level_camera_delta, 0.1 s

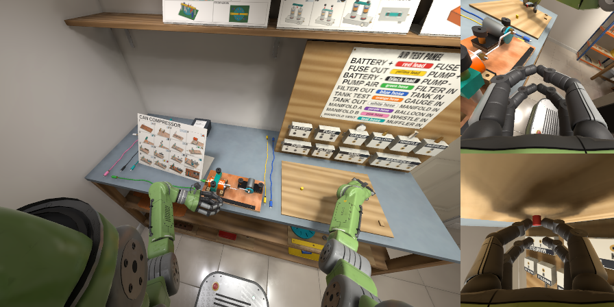R 676 730 420, 74 52 43, -51 0 86, 13, tips 18 -15 146, 18 15 147, -18 16 146, -18 -15 146. L -53 691 308, 92 38 -7, 5 -30 -95, 0, tips 18 5 146, 18 -8 146, -18 -7 146, -18 6 146. Base. Camera 769, 0 74 67, 100 0 0

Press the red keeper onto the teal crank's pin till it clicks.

R500500500500500500494t500501500i500498500m500496500r500505500 L500500500t500498499i500503499m500504498r500496498 B500500500
